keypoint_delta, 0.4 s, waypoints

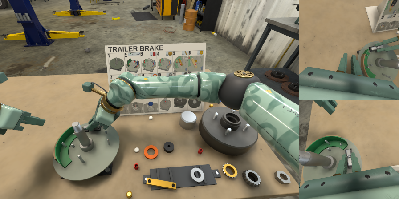R -206 399 308, -67 74 -5, -7 0 100, 14. L -351 343 278, 16 86 49, 95 1 -32, 13. Base. Head -12 42. Camera 1297, 0 67 74, 100 0 0

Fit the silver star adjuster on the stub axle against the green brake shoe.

R501506501501501504502501494 L501500501498500499498500498 B500500500 E500500
